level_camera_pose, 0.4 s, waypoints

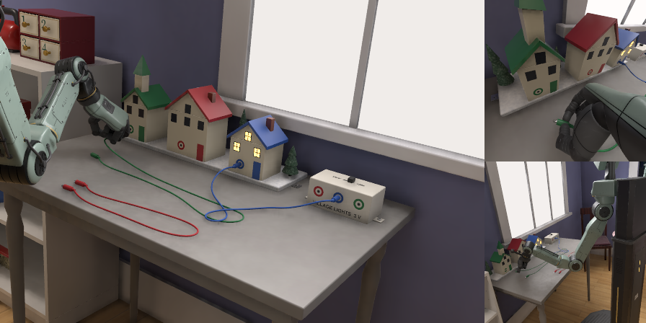R -356 528 1610, -21 89 41, 98 20 7, 0, tips 23 42 129, 25 66 131, 8 54 76, -14 52 67. Base. Camera 1347, 3 33 94, 100 -9 0
R411632652479589541598520507000t500500500i500500500m500500500r500500500 B500500500

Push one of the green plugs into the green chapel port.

R410632655485588545594526479000t501509496i501491496
